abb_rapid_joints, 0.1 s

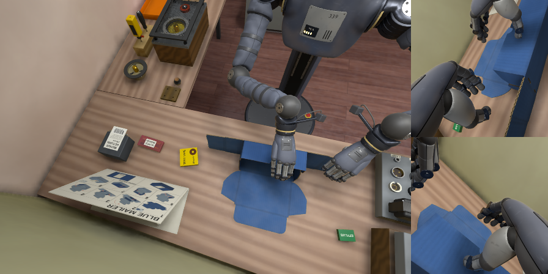R joints 53 3 -47 89 18 -79 31, 622 66 179, 18 8 -98, 91 37 20, 72, tips 15 4 124, 21 92 126, 4 91 125, -12 92 122, -28 92 108. L joints 68 58 -66 110 67 -61 22, 560 211 190, 6 -2 -100, -87 49 -6, 31, tips 15 -25 124, 21 -71 125, 4 -71 125, -12 -72 122, -28 -74 109. Torso joints 695. Base. Camera 885 -24 929, -30 -27 -91, -44 89 -11
T_ROB_R: MoveAbsJ [52.8,2.9,-47.3,88.5,18.3,-79.0,31.2], vmax, fine, tool0;
T_ROB_R: g_MoveTo 72.4;
T_ROB_R: Set_thumb [14.7,4.1,124.3];
T_ROB_R: Set_index [21.1,91.7,125.6];
T_ROB_R: Set_middle [4.0,91.3,124.9];
T_ROB_R: Set_ring [-12.5,92.3,121.7];
T_ROB_R: Set_little [-27.7,92.2,108.2];
T_ROB_L: MoveAbsJ [68.4,58.1,-65.9,109.8,66.6,-61.3,21.7], vmax, fine, tool0;
T_ROB_L: g_MoveTo 30.7;
T_ROB_L: Set_thumb [15.0,-25.3,123.8];
T_ROB_L: Set_index [21.0,-70.7,125.4];
T_ROB_L: Set_middle [4.0,-71.3,125.4];
T_ROB_L: Set_ring [-12.2,-72.2,121.6];
T_ROB_L: Set_little [-27.9,-74.5,109.5];
Set_torso [694.7];
Set_base [0.0,0.0,0.0];

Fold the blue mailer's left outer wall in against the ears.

T_ROB_R: MoveAbsJ [51.3,3.3,-48.1,88.4,16.8,-77.1,31.8], vmax, fine, tool0;
T_ROB_R: g_MoveTo 76.8;
T_ROB_R: Set_thumb [16.9,-0.2,124.3];
T_ROB_R: Set_index [21.1,91.9,125.6];
T_ROB_R: Set_middle [4.1,91.4,124.9];
T_ROB_R: Set_ring [-12.4,92.4,121.7];
T_ROB_R: Set_little [-27.3,92.7,108.0];
T_ROB_L: MoveAbsJ [64.6,61.9,-65.9,123.1,53.6,-64.9,42.2], vmax, fine, tool0;
T_ROB_L: g_MoveTo 31.7;
T_ROB_L: Set_thumb [15.0,-24.3,124.8];
T_ROB_L: Set_index [21.0,-70.5,125.8];
T_ROB_L: Set_middle [4.0,-70.7,124.8];
T_ROB_L: Set_ring [-12.2,-71.0,121.6];
T_ROB_L: Set_little [-27.9,-73.3,109.5];
